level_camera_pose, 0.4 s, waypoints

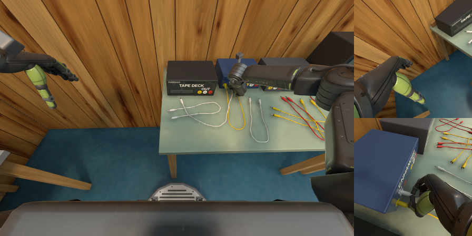R 315 487 557, -21 84 50, 97 25 -2, 0, tips 18 37 107, 20 53 109, 7 45 63, -10 43 56, -22 42 51. L -341 250 285, 0 100 0, 0 0 -100, 96, tips 15 12 123, 21 -106 124, 4 -106 125, -13 -107 122, -28 -104 102. Base. Head 0 54. Camera 1327, 0 81 59, 100 0 0
R579622389479584550597525498000t500500500i500500500m500500500r500500500l500500500 L415562321500600500500500400096t500500500i500500500m500500500r500500500l500500500 B500500500 E500500

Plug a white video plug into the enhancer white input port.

R579621388479584550597525498005t499494501i498509499m500499508r500498506l500499506 E499500
